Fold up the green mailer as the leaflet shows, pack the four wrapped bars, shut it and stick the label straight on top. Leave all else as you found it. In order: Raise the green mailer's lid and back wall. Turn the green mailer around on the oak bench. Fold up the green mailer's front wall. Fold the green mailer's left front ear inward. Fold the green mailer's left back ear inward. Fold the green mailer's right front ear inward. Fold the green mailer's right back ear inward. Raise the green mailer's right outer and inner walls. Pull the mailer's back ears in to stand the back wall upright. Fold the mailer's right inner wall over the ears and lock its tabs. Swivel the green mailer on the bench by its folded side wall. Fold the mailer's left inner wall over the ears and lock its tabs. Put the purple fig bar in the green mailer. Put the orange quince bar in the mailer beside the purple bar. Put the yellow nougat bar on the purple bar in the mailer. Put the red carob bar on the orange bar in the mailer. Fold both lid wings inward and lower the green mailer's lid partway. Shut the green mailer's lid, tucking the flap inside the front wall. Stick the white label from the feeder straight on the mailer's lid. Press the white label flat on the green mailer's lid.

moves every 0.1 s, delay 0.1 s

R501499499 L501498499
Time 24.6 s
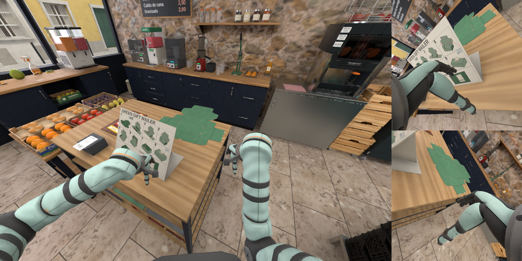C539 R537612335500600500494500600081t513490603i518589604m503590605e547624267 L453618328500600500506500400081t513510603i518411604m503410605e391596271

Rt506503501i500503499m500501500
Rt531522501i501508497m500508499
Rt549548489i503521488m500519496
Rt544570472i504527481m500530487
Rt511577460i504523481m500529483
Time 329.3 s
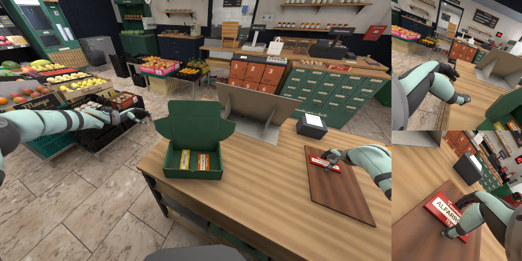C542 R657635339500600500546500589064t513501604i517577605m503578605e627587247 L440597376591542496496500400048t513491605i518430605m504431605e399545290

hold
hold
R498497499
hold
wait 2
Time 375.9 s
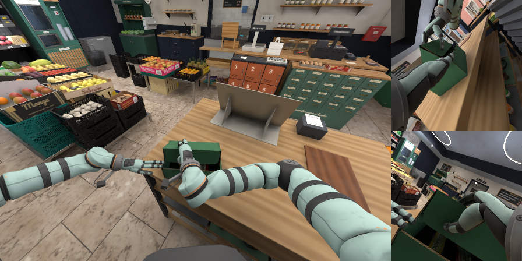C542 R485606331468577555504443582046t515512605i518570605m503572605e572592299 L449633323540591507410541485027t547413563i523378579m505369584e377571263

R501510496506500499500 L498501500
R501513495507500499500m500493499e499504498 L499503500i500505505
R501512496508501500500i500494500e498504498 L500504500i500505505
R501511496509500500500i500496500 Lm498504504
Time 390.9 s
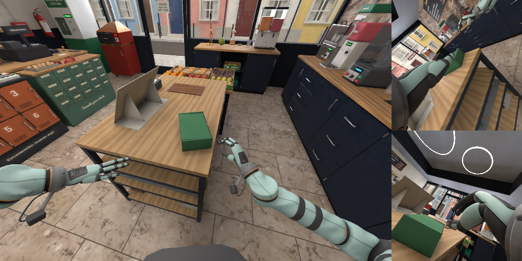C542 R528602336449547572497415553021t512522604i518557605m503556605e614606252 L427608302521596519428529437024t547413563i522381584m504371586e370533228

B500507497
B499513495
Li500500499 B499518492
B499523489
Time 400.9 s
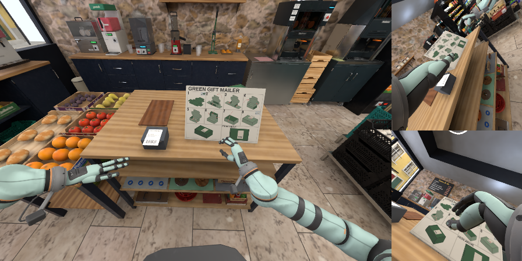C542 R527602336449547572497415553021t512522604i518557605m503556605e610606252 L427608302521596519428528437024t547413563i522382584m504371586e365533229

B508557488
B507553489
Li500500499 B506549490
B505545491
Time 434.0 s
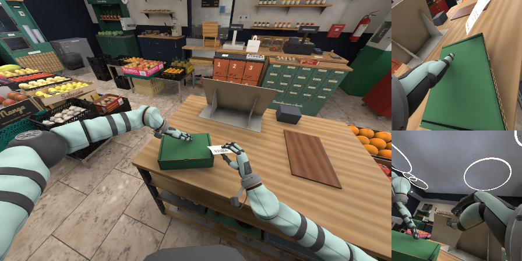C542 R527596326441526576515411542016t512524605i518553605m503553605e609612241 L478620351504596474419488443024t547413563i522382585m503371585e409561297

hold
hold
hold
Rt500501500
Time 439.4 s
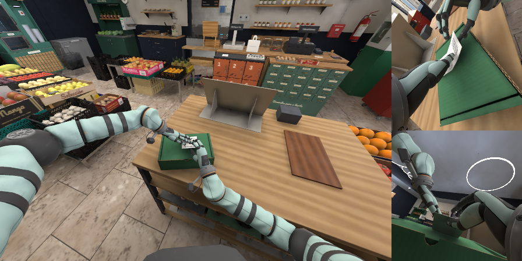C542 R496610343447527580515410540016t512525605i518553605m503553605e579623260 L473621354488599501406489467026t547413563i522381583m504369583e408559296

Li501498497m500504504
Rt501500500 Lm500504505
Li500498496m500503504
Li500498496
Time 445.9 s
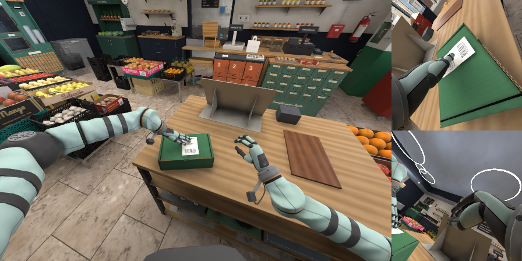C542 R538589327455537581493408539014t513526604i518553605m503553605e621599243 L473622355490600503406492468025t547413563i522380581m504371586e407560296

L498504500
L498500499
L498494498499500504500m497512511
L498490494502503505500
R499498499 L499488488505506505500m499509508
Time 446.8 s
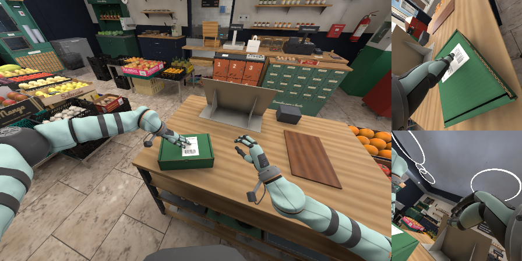C542 R538589327455537581493408539014t513526604i518553605m503553605e621598242 L473619349485598509404488473020t547413563i522380581m501381595e404556294

L497509499m503494494
L497508499m503496495
Lm503497496
Lm503498497
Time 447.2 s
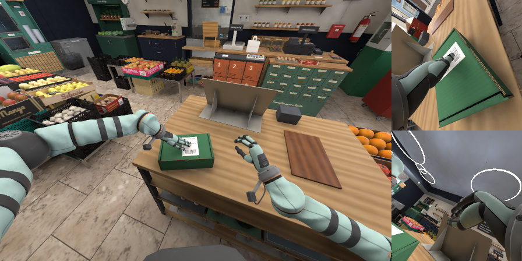C542 R538589327455537581493408539014t513526604i518553605m503553605e622599242 L472622349486599509404489473025t547413563i522380581m502371585e403558294

L502498500
L504493499m504498497
L504489492m503499498
L502487484m501497496
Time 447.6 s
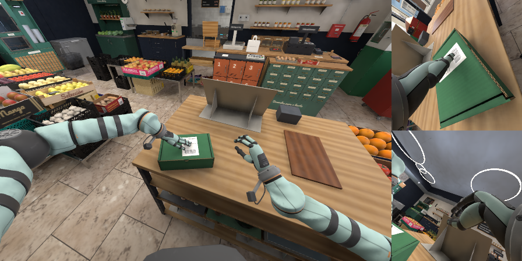C542 R538589327455538581493408539014t513526604i518553605m503553605e621598242 L473620348485599509404488473025t547413563i522380581m505371586e403557293

L501494482m499498498
L500502484m498498498e496497498
L499507491
L498509497
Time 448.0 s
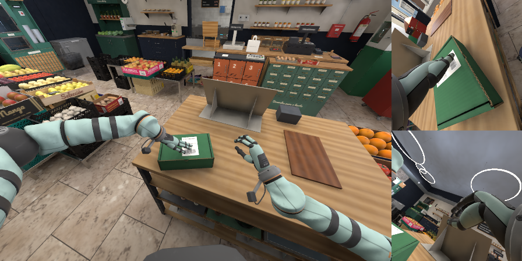C542 R538589327455537581493408539014t513526604i518553605m503553605e622598242 L473619342485598509405487473026t547413563i522380581m504369584e401554292

L498508499
L498505499
L498503498m500501501
hold
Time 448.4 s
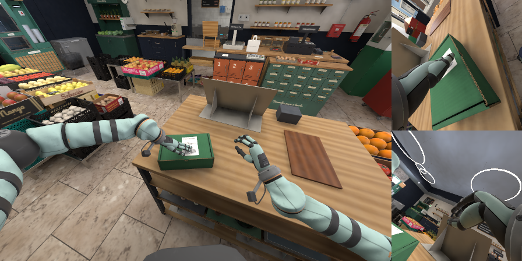C542 R538589327455537581493408539014t513526604i518553605m503553605e622598242 L473622342485599509404488473027t547413563i522379580m504368582e400556292

L500496499i501500501m500502502
L502491499m500503503
L503488493m500502502
L502487485m500499499
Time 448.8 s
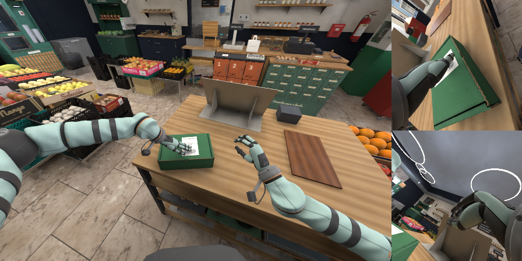C542 R538589327455538581493408539014t513526604i518553605m503553605e621598242 L473620341485598509404488473025t547413563i523379581m503372587e400555291

L501494483
L501503485m500497496
L499508491m500498497
L498508497
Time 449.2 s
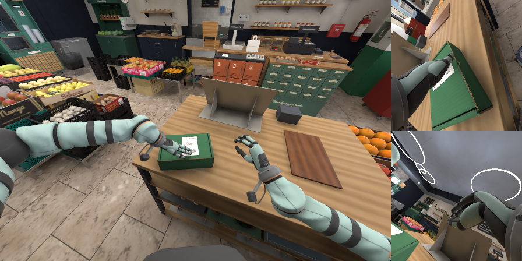C542 R538589327455537581493408539014t513526604i518553605m503553605e621598242 L474619335484598509404487473025t547413563i523379581m503371586e398553290

L497507499m500498498
L497505499m500499499
L498504499m501500500
L500501499m501501501
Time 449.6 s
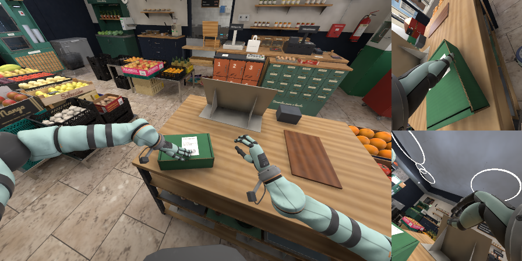C542 R538589327455537581493408539014t513526604i518553605m503553605e622598242 L473622335485599509404488473027t547413563i523379581m503369583e397555290

L501496499i499503503m501501501
L502490499i500501500m501502502
L499483499
L493477499m500498498
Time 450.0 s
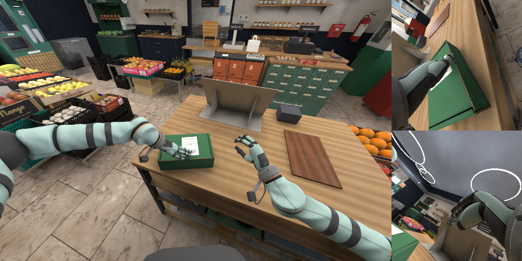C542 R538589327455538581493408539014t513526604i518553605m503553605e621598242 L473619335485598509404488473024t547413563i522381583m504372587e397555290

L480477499i500499499m500498497
L467481500
L460484501m500498497e479488481
L457485501m500498498e479488479
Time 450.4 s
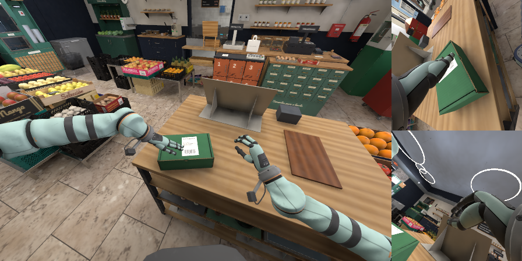C542 R538589327455537581493408539014t513526604i518553605m503553605e621598242 L463611335485598509404488473024t547413563i523380581m504372588e391549285

L457485501
L459486501
L474490501m500498497
L491496500
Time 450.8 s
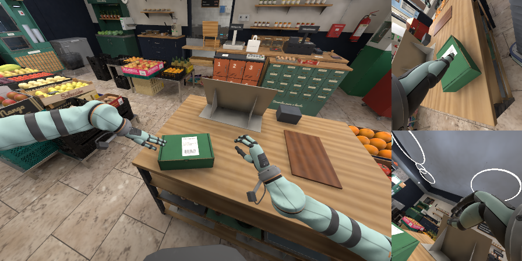C542 R538589327455537581493408539014t513526604i518553605m503553605e622598242 L445605336485598509404488473025t547413563i523380581m504371585e382545275

hold
hold
L514506512m500498498
L526513525
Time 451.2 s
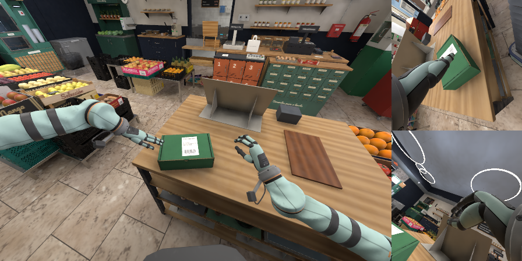C542 R538589327455537581493408539014t513526604i518553605m503553605e622598242 L445605337485598508404487473025t547413563i523380581m504372586e382545274

L531515530
L531515530m500499498
L531515530m500500499
L529515527m500501501
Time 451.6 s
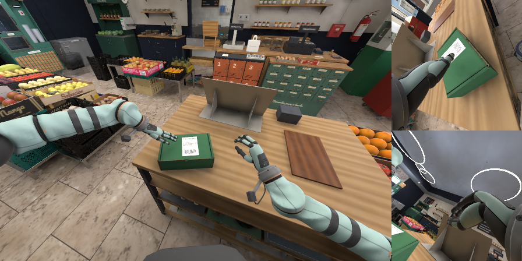C542 R538589327455538581493408539014t513526604i518553605m503553605e621598242 L458613350484599507404487474026t547413563i523380581m504370584e394551287

L521514516
L512513505
L504511500
L499509499
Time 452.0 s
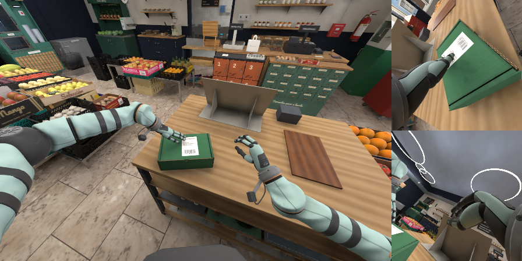C542 R538589327455538581493408539014t513526604i518553605m503553605e621598242 L466618356484598508404487473025t547413563i523380581m504371585e404556294

L497507498
L497506498
hold
hold
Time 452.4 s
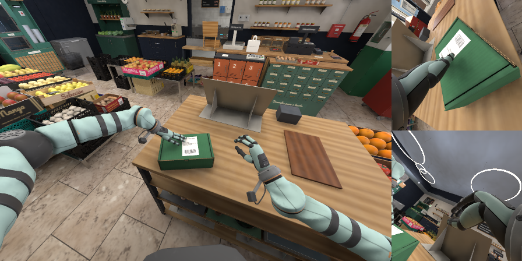C542 R538589327455537581493408539014t513526604i518553605m503553605e622598242 L465622357486599509404489473027t547413563i522379580m503368581e404558294

L501497500i500501502m501504505
L503491500m501505506
L508487500
L514486499i500500499m500503503
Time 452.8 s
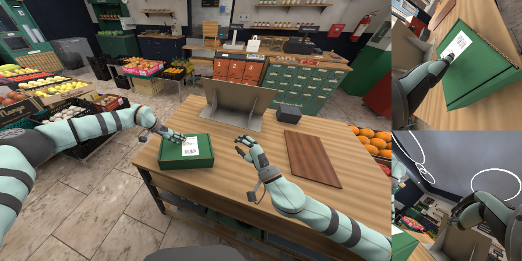C542 R538589327455538581493408539014t513526604i518553605m503553605e622598242 L466620357485599509404488473025t547413563i522379581m504371586e405557294

L522490500i500500499m499500500
L527496501i500500499m500499499
L523502501m500498498
L514507500
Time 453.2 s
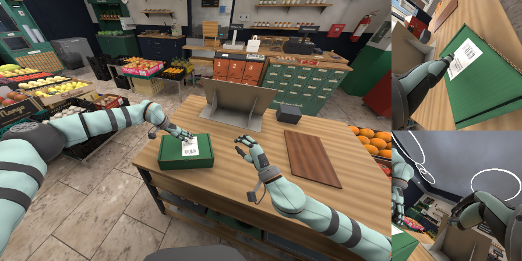C542 R538589327455537581493408539014t513526604i518553605m503553605e621598242 L476617358484598508404487473025t547413563i522380581m504372586e411556297

L505509499
L499508499
L497506499
L497506498
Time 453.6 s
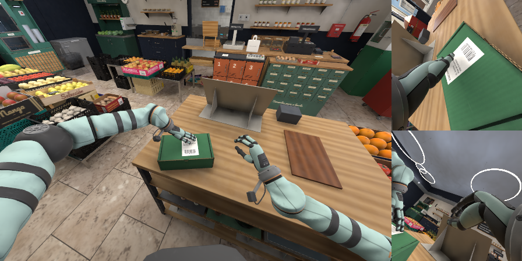C542 R538589327455537581493408539014t513526604i518553605m503553605e621598242 L478621358485598508404487473026t547413563i522380581m504370584e413558298

Li500501501
L499502499i500501501m500504504
L501497500m501504505
L501490499i501501502m501505506
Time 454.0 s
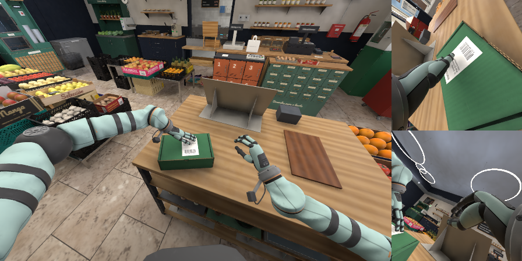C542 R538589327455537581493408539014t513526604i518553605m503553605e621598242 L478622358486599509404489473027t547413563i522379580m503368582e413559298

L497481498i501500501m500503504
L490474495m500502502
L475474490m500500499
L460478486m500499499
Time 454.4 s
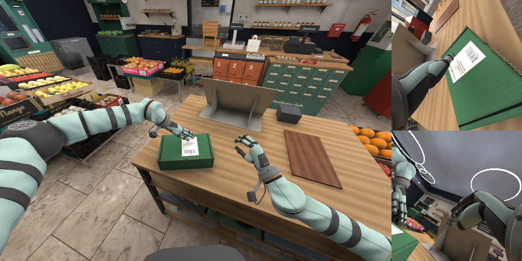C542 R538589327455537581493408539014t513526604i518553605m503553605e621598241 L475613356485598509404487473025t547413563i523379581m504373587e411554297

L450481484
L446484482i499500500
L446485482
L446484482e468488470
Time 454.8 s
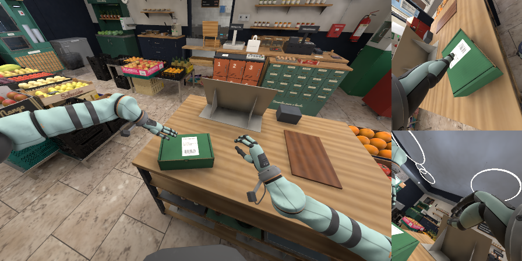C542 R538589327455537581493408539014t513526604i518553605m503553605e622598242 L454606350485598509404488473025t547413563i523379582m504371586e395549287

L446484482e472487470
L450486484e477490472
L469491489e487495483
Le496498494
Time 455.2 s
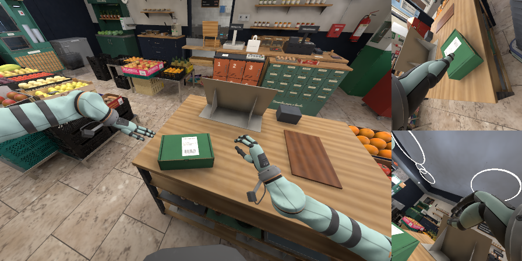C542 R538589327455537581493408539014t513526604i518553605m503553605e622598242 L432600343485598509404488473025t547413563i522379582m504371586e381544274

hold
hold
hold
hold
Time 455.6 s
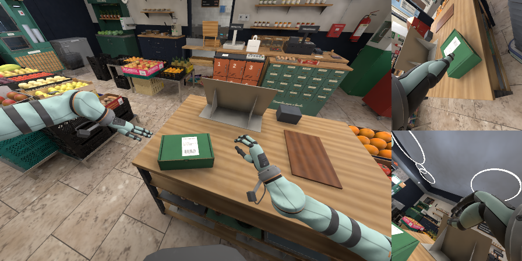C542 R538589327455538581493408539014t513526604i518553605m503553605e622598242 L431600343485598508404487473025t547413563i522379582m504371586e380543272

hold
hold
hold
hold
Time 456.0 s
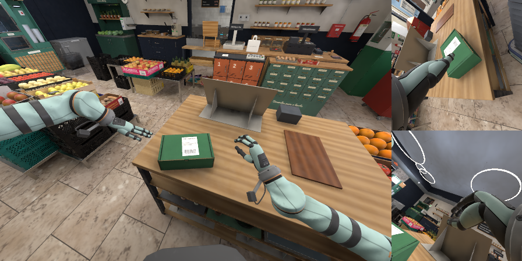C542 R538589327455538581493408539014t513526604i518553605m503553605e622598242 L431600343485598508404487473025t547413563i522379582m504371586e380543272

hold
hold
hold
hold
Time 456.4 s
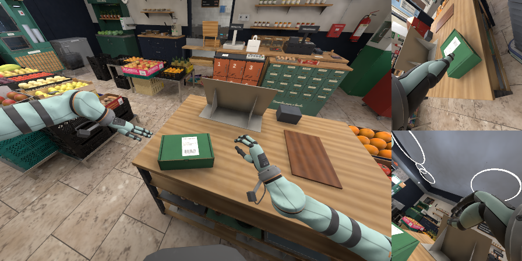C542 R538589327455538581493408539014t513526604i518553605m503553605e622598242 L431600343485598508404487473025t547413563i522379582m504371586e380543272

hold
hold
hold
hold
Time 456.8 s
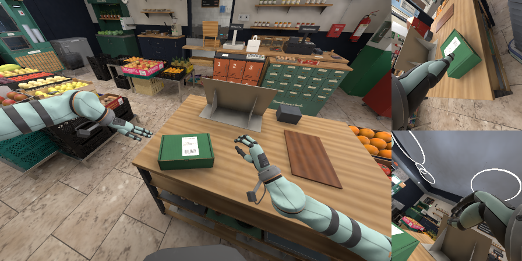C542 R538589327455538581493408539014t513526604i518553605m503553605e622598242 L431600343485598508404487473025t547413563i522379582m504371586e380543272

done
